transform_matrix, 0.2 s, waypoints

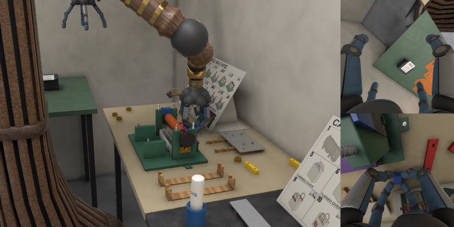R 584 -65 33, 0 -1 -100, 83 55 0, 31, tips 0 -25 179, 28 2 178, 2 26 179, -26 -1 179. L 204 661 382, 0 0 -100, 0 -100 0, 195, tips 0 110 179, 110 0 179, 0 -110 179, -110 0 179. Base. Camera 51 -1338 605, 30 89 -35, 95 -31 2
right matrix: -0.551 0.835 0.002 0.584 0.835 0.551 -0.006 -0.065 -0.006 -0.001 -1.000 0.033; gripper: 0.031; thumb: 0.000 -0.025 0.179; index: 0.028 0.002 0.178; middle: 0.002 0.026 0.179; ring: -0.026 -0.001 0.179
left matrix: 1.000 -0.001 -0.002 0.204 -0.001 -1.000 -0.002 0.661 -0.002 0.002 -1.000 0.382; gripper: 0.195; thumb: 0.000 0.110 0.179; index: 0.110 0.000 0.179; middle: 0.000 -0.110 0.179; ring: -0.110 0.000 0.179
base: 0.000 0.000 0.000

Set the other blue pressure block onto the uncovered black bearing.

right matrix: -0.555 0.832 0.001 0.575 0.832 0.555 0.001 -0.081 0.000 0.001 -1.000 0.097; gripper: 0.016; thumb: 0.000 -0.020 0.176; index: 0.021 -0.004 0.175; middle: -0.002 0.019 0.175; ring: -0.020 0.004 0.175
left matrix: 1.000 -0.001 -0.001 0.204 -0.001 -1.000 -0.002 0.661 -0.001 0.002 -1.000 0.382
